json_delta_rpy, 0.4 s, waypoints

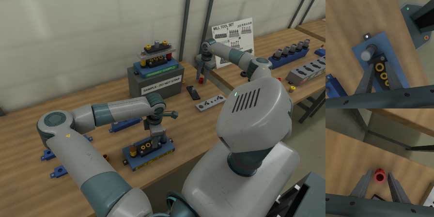R 616 -660 27, 0 0 -100, -100 0 0, 49. L 427 -59 65, 1 0 -100, -87 50 -1, 32. Base. Camera 29 303 862, 48 -49 -72, -68 -73 5

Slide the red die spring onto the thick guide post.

{"right": {"position": {"x": 0.1, "y": 0.1, "z": -0.2}, "rotation": {"roll": 0.0, "pitch": 0.1, "yaw": 0.0}, "grip": 0.01}, "left": {"position": {"x": 0.0, "y": -0.2, "z": 0.2}}}
